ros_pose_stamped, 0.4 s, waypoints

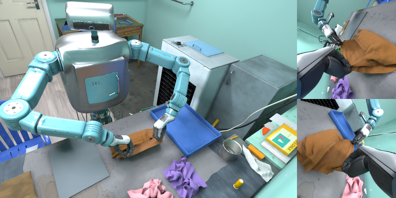R 541 -52 93, 29 7 -95, 5 100 9, 0, tips 16 44 122, 20 57 125, 5 56 124. L 542 152 94, 30 -7 -95, -5 99 -9, 0, tips 14 -42 122, 20 -56 125, 5 -55 124. Base. Camera 945 -253 814, -62 46 -64, 53 84 9
right_pose: {position: {x: 0.5408, y: -0.0521, z: 0.0926}, orientation: {x: 0.031, y: 0.988, z: 0.039, w: 0.147}}
right_gripper: {position: 0.0000}
right_thumb: {thumb_x: 0.0161, thumb_y: 0.0436, thumb_z: 0.1215}
right_index: {index_x: 0.0203, index_y: 0.0572, index_z: 0.1246}
right_middle: {middle_x: 0.0046, middle_y: 0.0563, middle_z: 0.1236}
left_pose: {position: {x: 0.5419, y: 0.1519, z: 0.0935}, orientation: {x: -0.034, y: 0.987, z: -0.042, w: 0.149}}
left_gripper: {position: 0.0000}
left_thumb: {thumb_x: 0.0145, thumb_y: -0.0424, thumb_z: 0.1225}
left_index: {index_x: 0.0202, index_y: -0.0559, index_z: 0.1249}
left_middle: {middle_x: 0.0046, middle_y: -0.0551, middle_z: 0.1242}
base: {forward: 0.0000, left: 0.0000, turn_left: 0.000}

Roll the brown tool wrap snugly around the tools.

right_pose: {position: {x: 0.5166, y: -0.0524, z: 0.1078}, orientation: {x: 0.029, y: 0.979, z: 0.040, w: 0.199}}
right_thumb: {thumb_x: 0.0172, thumb_y: 0.0576, thumb_z: 0.1152}
right_index: {index_x: 0.0201, index_y: 0.0452, index_z: 0.1200}
right_middle: {middle_x: 0.0047, middle_y: 0.0518, middle_z: 0.1216}
left_pose: {position: {x: 0.5184, y: 0.1524, z: 0.1087}, orientation: {x: -0.033, y: 0.978, z: -0.044, w: 0.202}}
left_gripper: {position: 0.0002}
left_thumb: {thumb_x: 0.0174, thumb_y: -0.0604, thumb_z: 0.1145}
left_index: {index_x: 0.0197, index_y: -0.0419, index_z: 0.1188}
left_middle: {middle_x: 0.0045, middle_y: -0.0508, middle_z: 0.1218}
base: {forward: 0.0004, left: 0.0000, turn_left: 0.000}
